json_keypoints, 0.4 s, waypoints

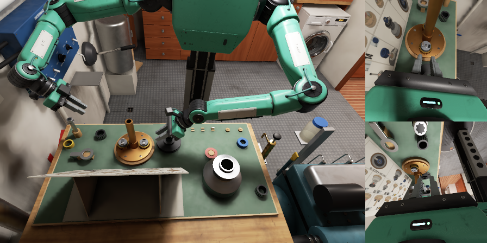R 461 -479 1099, -8 63 -77, -99 -13 0, 20. L 489 -175 1010, 9 -71 -70, -99 -14 1, 22. Base. Camera 980 -78 1685, -65 0 -76, -7 100 6
{"right": {"points": [471.4, -554.4, 1191.0, 480.9, -475.9, 1098.5, 441.5, -481.2, 1098.5]}, "left": {"points": [477.9, -89.7, 1093.0, 468.4, -178.1, 1009.7, 510.1, -172.3, 1009.5]}, "base": [0.0, 0.0, 0.000]}

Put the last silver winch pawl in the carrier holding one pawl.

{"right": {"points": [471.3, -554.2, 1191.0, 480.9, -475.8, 1098.5, 441.5, -481.1, 1098.5]}, "left": {"points": [401.6, 47.4, 1075.9, 391.5, -40.9, 992.5, 433.0, -35.4, 992.1]}}
